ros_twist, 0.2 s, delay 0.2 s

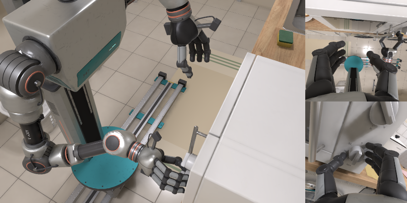R 561 -222 97, 100 -1 0, -1 -85 53, 47, tips 0 -33 145, 23 31 146, 0 31 146, -23 31 146. L 467 6 306, 38 -1 -93, -1 -100 0, 54, tips 0 37 145, 23 -35 147, 0 -35 146, -23 -35 146. Camera 619 -527 805, -30 56 -78, 88 47 0

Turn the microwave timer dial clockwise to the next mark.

right_twist: {linear: {x: 0.000, y: 0.000, z: 0.000}, angular: {x: 0.00, y: 0.00, z: 0.00}}
right_gripper: {position: 0.019}
right_thumb: {thumb_x: 0.000, thumb_y: 0.044, thumb_z: -0.026}
right_index: {index_x: 0.000, index_y: -0.002, index_z: -0.010}
right_middle: {middle_x: 0.000, middle_y: -0.006, middle_z: -0.010}
right_ring: {ring_x: 0.000, ring_y: -0.002, ring_z: -0.010}
left_twist: {linear: {x: 0.000, y: 0.000, z: 0.000}, angular: {x: 0.00, y: 0.00, z: 0.00}}
left_gripper: {position: 0.054}
left_thumb: {thumb_x: 0.000, thumb_y: 0.000, thumb_z: 0.000}
left_index: {index_x: 0.000, index_y: 0.000, index_z: 0.000}
left_middle: {middle_x: 0.000, middle_y: 0.000, middle_z: 0.000}
left_ring: {ring_x: 0.000, ring_y: 0.000, ring_z: 0.000}
